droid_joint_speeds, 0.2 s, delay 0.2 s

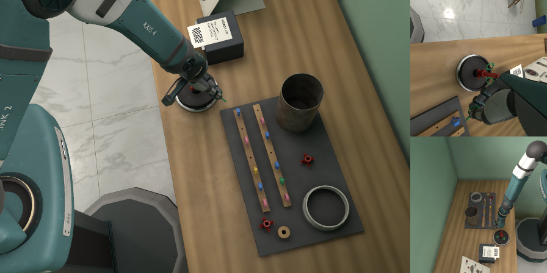R joints -34 46 116 -3 -83, 477 246 112, 52 -37 -77, -19 83 -52, 0, tips 15 43 124, 24 53 126, 6 53 125. Torso joints 791. Base. Camera 418 -187 945, 1 36 -93, 97 -22 -8

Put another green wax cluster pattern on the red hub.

[-0.11, -0.01, -0.01, 0.26, -0.53, 1.00, 0.006, 0.003, 0.002, 0.000, 0.000, 0.000, 0.000, 0.000, 0.000, 0.000, 0.000, 0.000, 0.00]
